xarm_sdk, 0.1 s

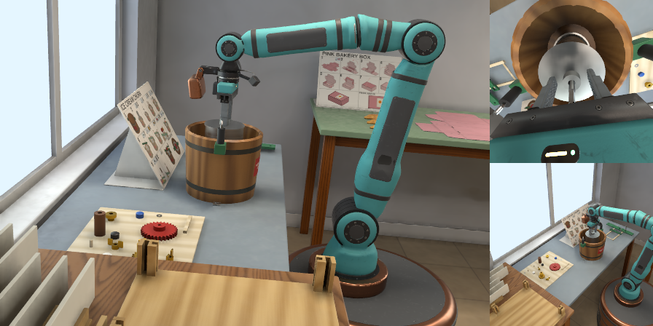R 499 39 237, 0 0 -100, -4 100 0, 58. Base. Camera 168 1664 645, 15 -94 -31, -98 -18 8
arm.set_servo_cartesian([498.9, 39.3, 236.8, -180.0, -0.2, -177.9])
arm.set_gripper_position(449)
base.move(0.0, 0.0, 0.0)

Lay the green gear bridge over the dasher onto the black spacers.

arm.set_servo_cartesian([498.8, 39.8, 245.7, -180.0, -0.3, -177.9])
arm.set_gripper_position(453)
